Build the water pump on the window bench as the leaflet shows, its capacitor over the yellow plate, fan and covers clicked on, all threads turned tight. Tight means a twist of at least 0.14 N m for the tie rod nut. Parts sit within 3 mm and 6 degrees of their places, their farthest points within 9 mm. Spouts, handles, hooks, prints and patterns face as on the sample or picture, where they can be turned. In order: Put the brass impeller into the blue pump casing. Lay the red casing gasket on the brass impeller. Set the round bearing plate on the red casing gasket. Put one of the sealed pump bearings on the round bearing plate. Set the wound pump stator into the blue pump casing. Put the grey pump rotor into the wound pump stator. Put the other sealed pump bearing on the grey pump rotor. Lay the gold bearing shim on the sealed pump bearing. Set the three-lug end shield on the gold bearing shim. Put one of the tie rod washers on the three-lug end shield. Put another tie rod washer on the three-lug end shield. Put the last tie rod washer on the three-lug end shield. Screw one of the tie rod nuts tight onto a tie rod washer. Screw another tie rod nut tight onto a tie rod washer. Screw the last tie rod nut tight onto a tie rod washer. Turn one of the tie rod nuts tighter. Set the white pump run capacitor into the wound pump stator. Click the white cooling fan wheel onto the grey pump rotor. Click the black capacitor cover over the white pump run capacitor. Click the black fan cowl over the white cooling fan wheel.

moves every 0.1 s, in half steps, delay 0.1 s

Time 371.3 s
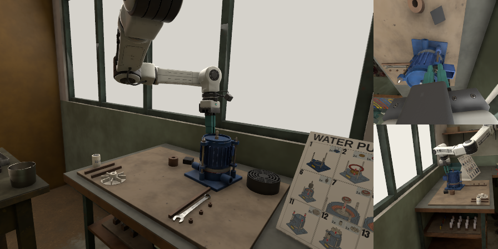C511 R527550463504599483554512583012e445489451

R500500500503574488500
R500500500504592485500
R500500500504600485500e502482509
R500498500504602482500
R500498500504604482500
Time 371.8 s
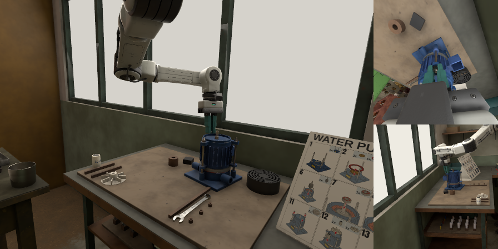C511 R527550463503599483597501523011e445484453

R500498500504604482500e499482506
R500498500503602480500
R500498500503602480500
R500498500503604480500e495486504
R500500500506604481500
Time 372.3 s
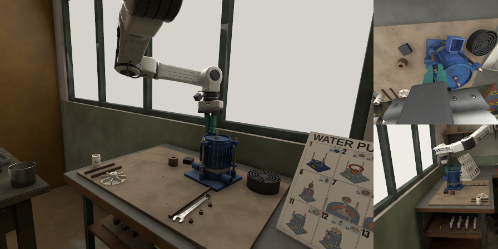C511 R527550464503598483574486434012e446480455

R500500500503604480500
R500500500503604480500e500490503
R500500500503602480500
R500500500504602482500
R500498500503602483500e501488504
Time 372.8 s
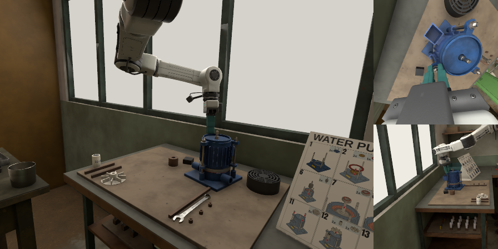C511 R527550463504599484486485402012e445478455

R500498500503604483500
R500500500505606484500
R500500500505604484500e501486504
R500500500504602482500
R500498500504602482500
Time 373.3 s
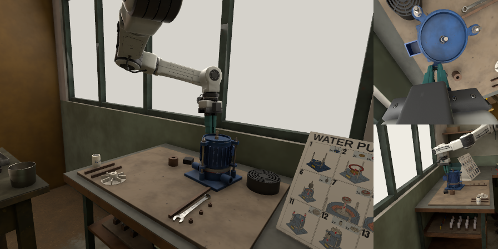C511 R527550463503599484411496456012e446475456

R500498500504602482500
R500498500504604482500e500490503
R500500500503604480500
R500500500503602480500
R500498500503596480500e494494499
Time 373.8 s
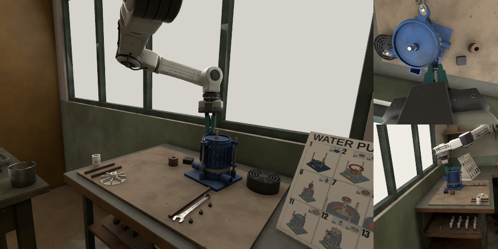C511 R527550463502599484412510547012e447474457

R500500500504588482500
R500500500503564488500
R500500500500530493500
hold
hold
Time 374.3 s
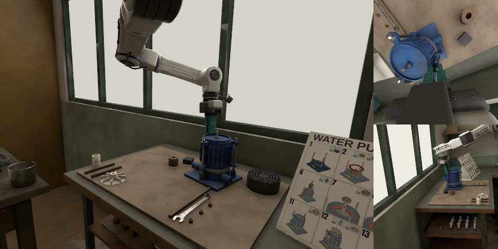C511 R527550464503599484452515586012e446473457

R500500500499500498510
R500500500499500498506
hold
hold
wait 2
R502498499498496501500
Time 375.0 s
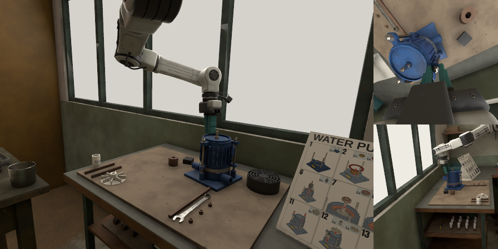C511 R527550464504599484452516586018e446473457

R502498499499468506500
R502498499498438511500e500500500
R499498498498416514500
R500500500496402515500e499502498
R500500500495398516500
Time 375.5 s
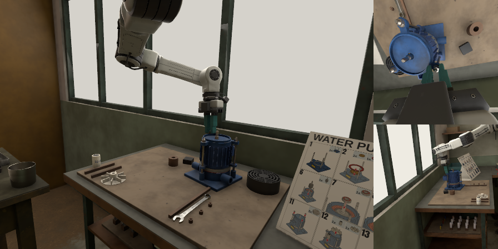C511 R527550463504599484416512553018e446473457

R500498500496398518500
R500498500496396518500e499506498
R499498498497396517500
R499500498497398517500e499504498
R500500500496398518500
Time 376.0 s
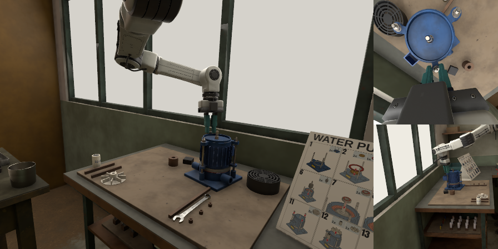C511 R527550463504599484408497461018e445475456

R500500500496398518500
R500498500495396516500e498508497
R500498500495396516500
R500500500496398518500
R502500499496398518500e500508497
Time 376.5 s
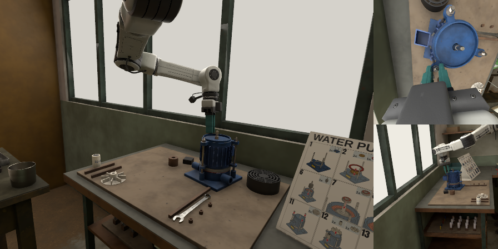C511 R527550464504598483480484403018e445478455

R500498500497398517500
R500498500497398517500
R500500500496396518500e500510497
R499500498496396518500
R499500498496398518500
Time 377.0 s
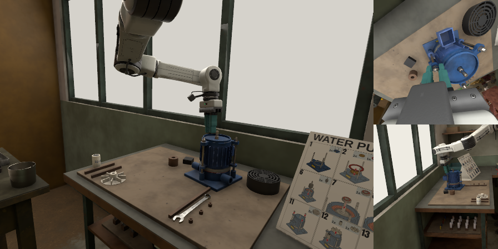C511 R527550464504599484570486430018e445481454

R500500500495398516500e499512496
R500500500495396516500
R500500500496396518500
R500500500496398518500e502512496
R500500500497398517500
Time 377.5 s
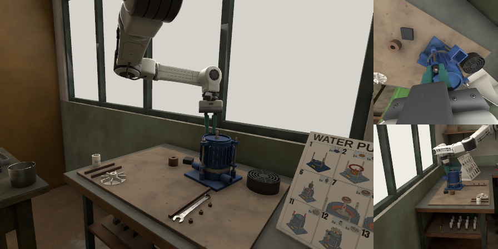C511 R527550464504598483599499517018e445484453

R500500500497398517500
R502500499496408515500e501514494
R500500500497424512500
R500500500499454508500
hold
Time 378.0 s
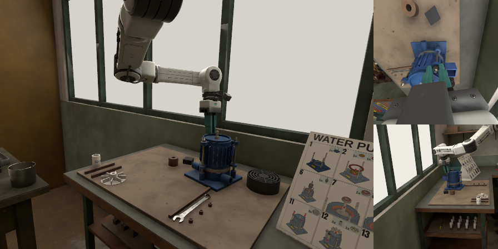C511 R527550464504599483555512583018e445488451

R499500498500498500500
R499500498
R500500500500500500482
hold
hold
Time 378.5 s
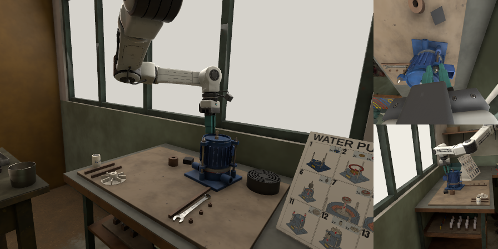C511 R527550464504599483552512585018e445488451

hold
hold
hold
R500500500500506500500
R500500500501532494500
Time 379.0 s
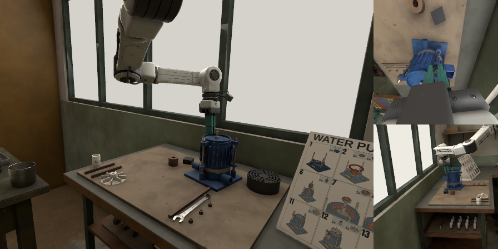C511 R527550464504599484552512584012e445488451

R500500500502562489500e499486506
R500500500502584486500
R500500500504596485500
R500500500505602484500e500484507
R500500500504604482500
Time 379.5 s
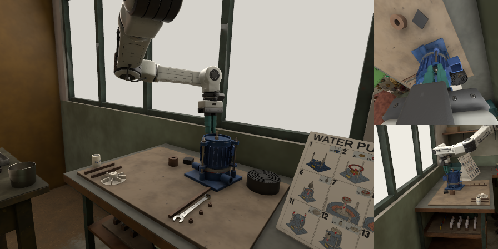C511 R527550464503599483595502533012e445484453

R500498500504604482500e500482507
R500498500503602480500
R500498500505602479500
R500498500505602479500e497488502
R500498500503604480500
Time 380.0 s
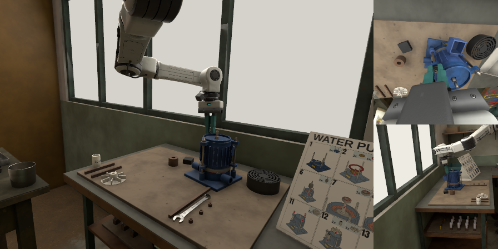C511 R527550464504599483581487442012e445481454

R500498500504606482500
R500500500503604480500e498486504
R500500500503602480500
R500500500504602482500
R500500500504604482500
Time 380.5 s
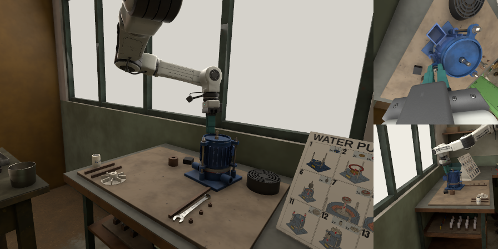C511 R527550464504599484496484401012e446477456

R500500500503604483500e500490503
R500500500503604483500
R500500500505604484500
R500500500504602482500e501486504
R500500500504602482500
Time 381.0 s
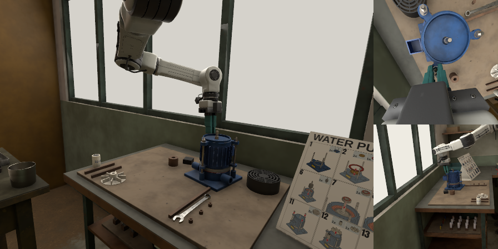C511 R527550463504599483415494447012e446475456

R500500500504604482500
R500500500504604482500
R500498500506602481500e498492501
R501498502505602479500
R501498502503602480500
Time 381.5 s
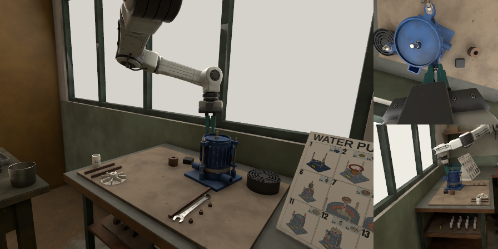C511 R527550463502599484408509539012e446473457

R500498500504594482500e497496500
R500500500504580485500
R500500500500546490500
R500500500499516496500
hold
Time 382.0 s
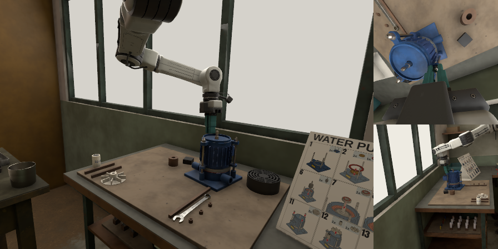C511 R527550464503599484452515586012e447472457

hold
R500500500499500498510
R500500500499500498506
hold
hold
hold
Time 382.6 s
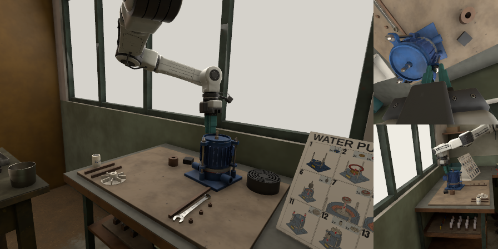C511 R527550464503599484452516587020e446472457

R502498496
R502498499498482501500
R502498499498452507500e500498500
R500500500497426512500
R500498500497408517500
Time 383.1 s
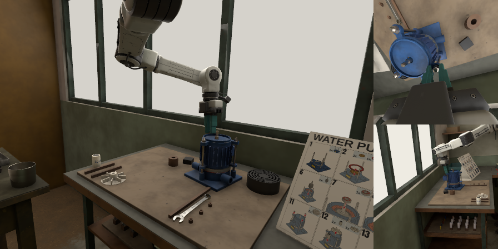C511 R527550464504599483427514567018e446473457

R499500498497400517500e499506498
R500498500497398517500
R498498501496396518500e499504498
R500498500495396516500
R500500500495398516500e499504498
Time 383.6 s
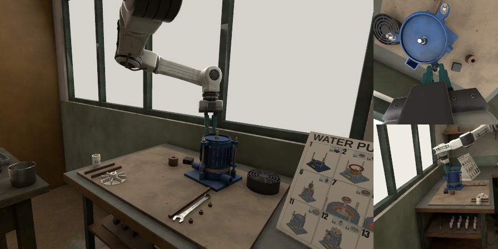C511 R527550464504599484402500479018e446475456

R499500498496398518500
R502498499496398518500
R502498499496398518500e499508498
R500500500497396517500
R500500500497396517500
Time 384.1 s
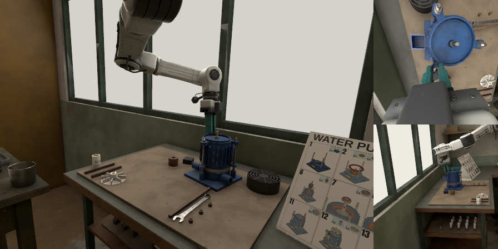C511 R527550464504599484461486409018e445477456

R500498500496398518500e500508497
R500500500496398518500
R500500500496396518500e500508497
R499500498495396516500
R500498500495398516500e498506497
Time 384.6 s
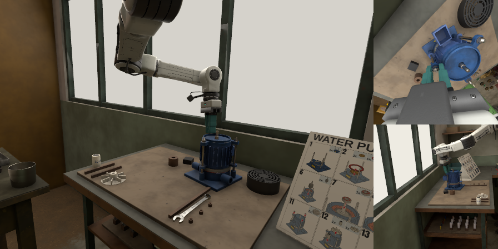C511 R527550464504599483554484418018e445480455

R500500500496398518500
R500500500496398518500
R500500497496396518500e499514496
R499500498497396517500
R500500500497398517500e499512496
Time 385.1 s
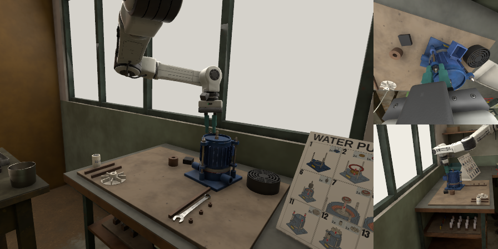C511 R527550463504599484600496498018e445483454

R500500500495398516500
R500500500496398518500e501514494
R500500500497402517500
R500500500498412514500e501512494
R500500500497438510500
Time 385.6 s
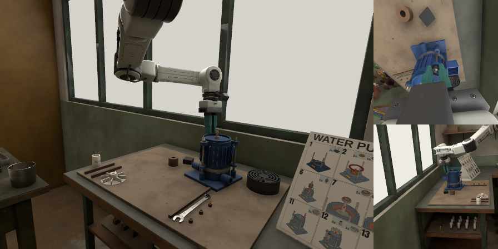C511 R527550464504599484563510577018e445487452

R500500500498470504500
hold
hold
R500500500500502500482
hold
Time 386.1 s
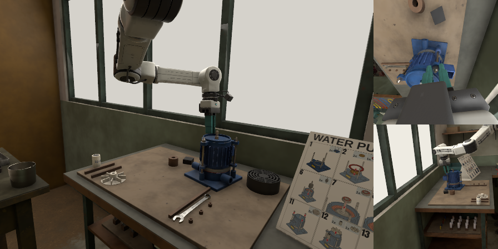C511 R527550464504599483552512584018e445487452

hold
hold
hold
hold
R500500500500504500500
